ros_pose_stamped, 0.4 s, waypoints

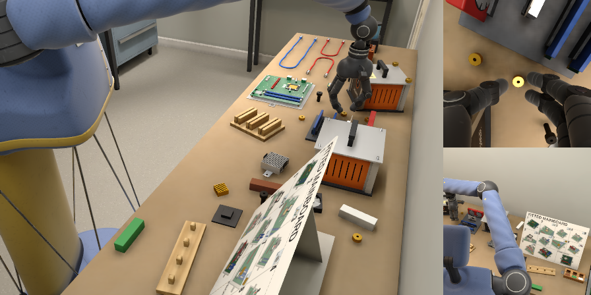R 935 145 42, 0 0 -100, -100 8 0, 26, tips 0 -25 177, 15 23 178, -15 24 178. Base. Camera 463 -979 662, 4 82 -57, 100 -4 1
pose: {position: {x: 0.9350, y: 0.1448, z: 0.0420}, orientation: {x: 0.680, y: -0.733, z: -0.002, w: 0.000}}
gripper: {position: 0.0257}
thumb: {thumb_x: 0.0000, thumb_y: -0.0247, thumb_z: 0.1766}
index: {index_x: 0.0152, index_y: 0.0235, index_z: 0.1778}
middle: {middle_x: -0.0152, middle_y: 0.0235, middle_z: 0.1782}
base: {forward: 0.0000, left: 0.0000, turn_left: 0.000}

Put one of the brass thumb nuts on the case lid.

pose: {position: {x: 0.9362, y: 0.1452, z: 0.0219}, orientation: {x: 0.677, y: -0.736, z: 0.003, w: 0.000}}
gripper: {position: 0.0143}
thumb: {thumb_x: 0.0000, thumb_y: -0.0192, thumb_z: 0.1766}
index: {index_x: 0.0152, index_y: 0.0175, index_z: 0.1778}
middle: {middle_x: -0.0152, middle_y: 0.0190, middle_z: 0.1782}
base: {forward: 0.0000, left: -0.0001, turn_left: 0.000}
